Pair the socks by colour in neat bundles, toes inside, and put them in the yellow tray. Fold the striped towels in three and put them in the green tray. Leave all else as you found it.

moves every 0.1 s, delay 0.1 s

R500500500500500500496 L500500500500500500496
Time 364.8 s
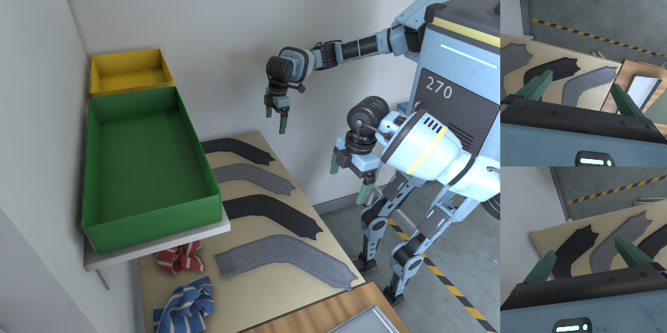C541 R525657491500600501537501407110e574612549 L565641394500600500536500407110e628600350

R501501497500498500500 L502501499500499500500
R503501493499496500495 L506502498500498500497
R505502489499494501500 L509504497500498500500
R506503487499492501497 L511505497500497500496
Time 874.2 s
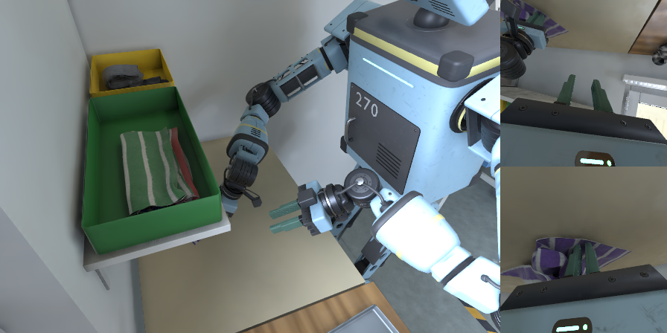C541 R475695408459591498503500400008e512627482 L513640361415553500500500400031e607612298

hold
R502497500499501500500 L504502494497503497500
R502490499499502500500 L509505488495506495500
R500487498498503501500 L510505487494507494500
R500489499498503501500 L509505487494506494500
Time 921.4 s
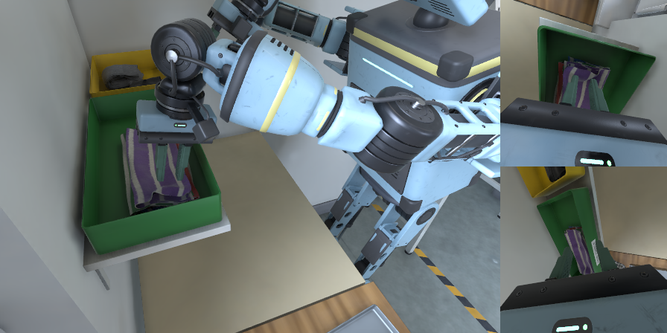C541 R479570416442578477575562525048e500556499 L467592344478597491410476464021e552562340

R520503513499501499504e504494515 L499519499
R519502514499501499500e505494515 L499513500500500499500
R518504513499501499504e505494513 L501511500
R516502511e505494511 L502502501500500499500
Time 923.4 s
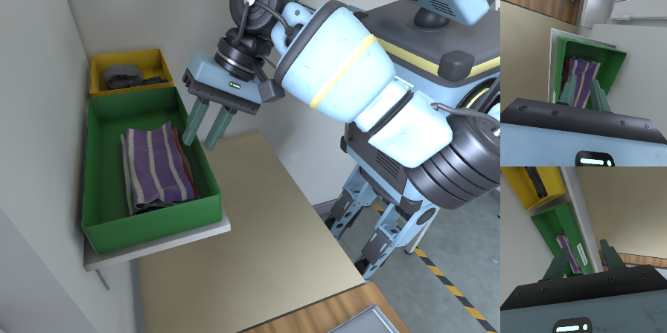C541 R492573425443579477576561521060e503553508 L481572347452585480421448468027e566559319

R499500500 L501497501500500502503
hold
L500500500
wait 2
R500500500500500500510 L509499501499500501513
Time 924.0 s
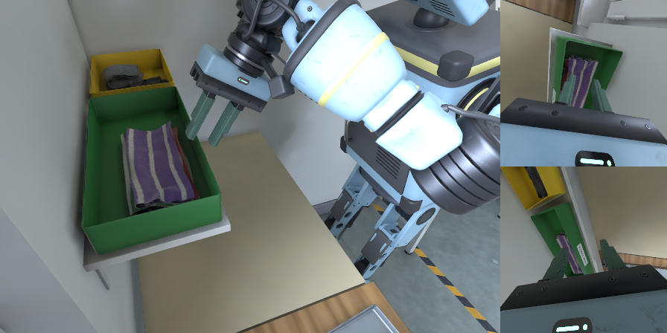C541 R492573425443579477576561521060e503553508 L482571347450584480422447468030e567559318

R500500500500500500517 L520497502499499503526
L528495501499499504500
R501500500500500500506 L532496502499499505514
L533497503499498505500
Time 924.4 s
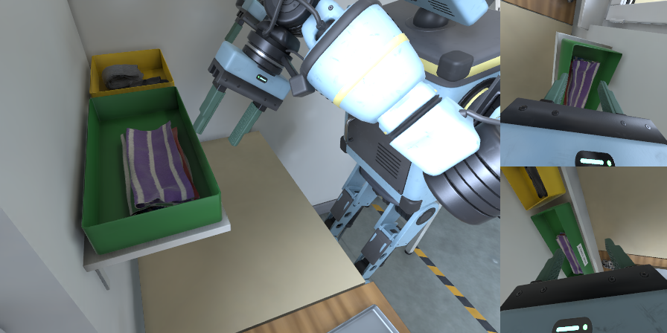C541 R492573425443579477576561521083e503553508 L491569348446581478425442469063e573559312

R500500500500500500507 L531498504500498504510e517499485
L529500504
R500500500500501500507 L529503504501499501510e515496489
L530504505501498502500e517493489
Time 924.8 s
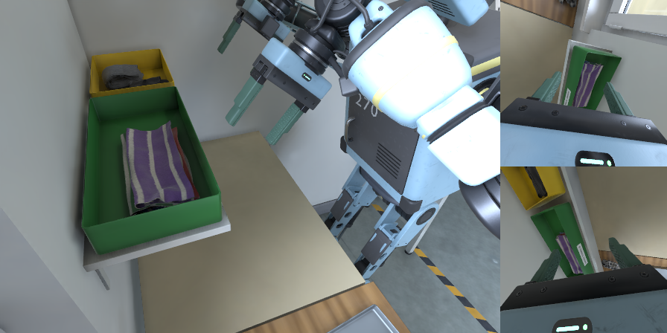C541 R492573425443579477576561521096e503553508 L504569350442578477429438467087e581559306

R500500500500500500506 L529505505501498502510e519490490
R500499500 L527506504e517492492
R500500500500500500507 L523506504501499500510e512497494
L516506503501499500500
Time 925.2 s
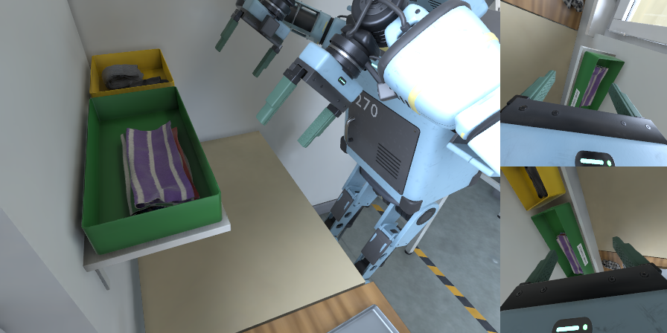C541 R492573425443579477576561521109e503553508 L517571352440577476432436465107e588556302

L511504502500499500500
hold
L501500500500500500500
hold
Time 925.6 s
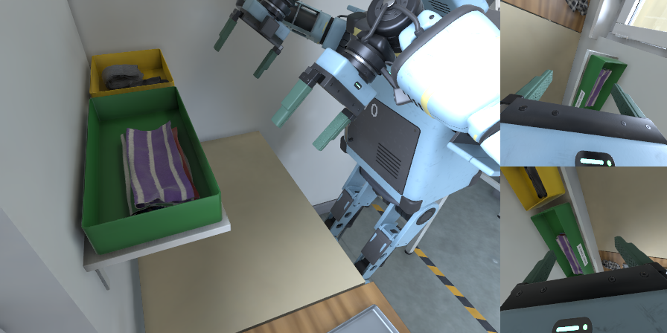C541 R492573425443579477577561521110e503553508 L521572353440576476432436464110e589556302

L500500500
hold
hold
hold
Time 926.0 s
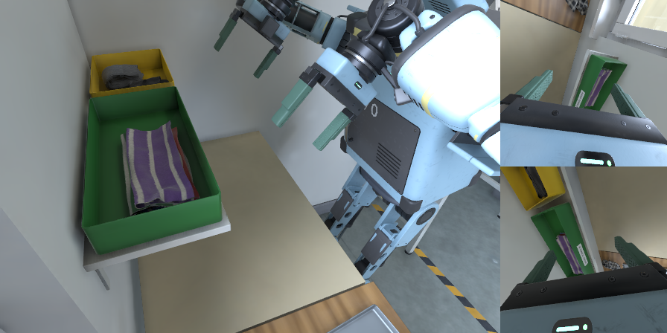C541 R492573425443579477576561521110e503553507 L521572353440576476432436464110e589556302

hold
hold
hold
hold
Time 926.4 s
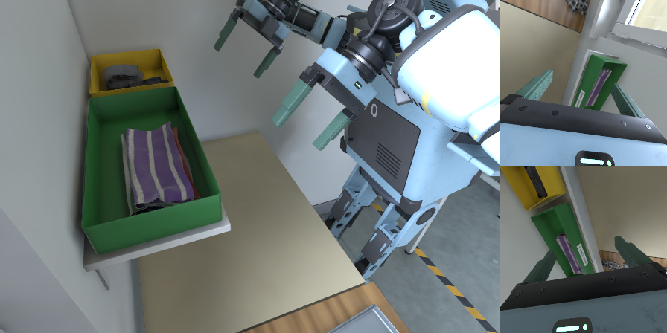C541 R492573425443579477576561521110e503553507 L521572353440577476432436464110e589556302

done
